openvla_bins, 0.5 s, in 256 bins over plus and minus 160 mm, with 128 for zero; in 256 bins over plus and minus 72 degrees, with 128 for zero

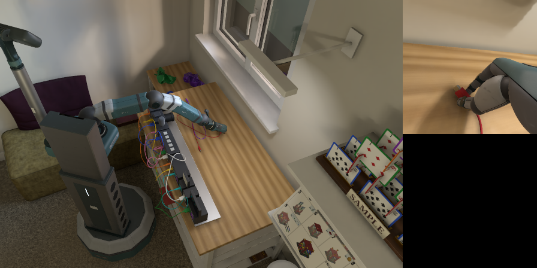R 129 -16 2089, 5 30 95, 98 17 -10, 0, tips 18 37 125, 16 58 125, 7 45 63. Base. Camera 2351, 4 -66 -75

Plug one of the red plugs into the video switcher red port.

129 133 132 154 149 139 0 126 126 129 128 129 128 128 127 130 128 128 128
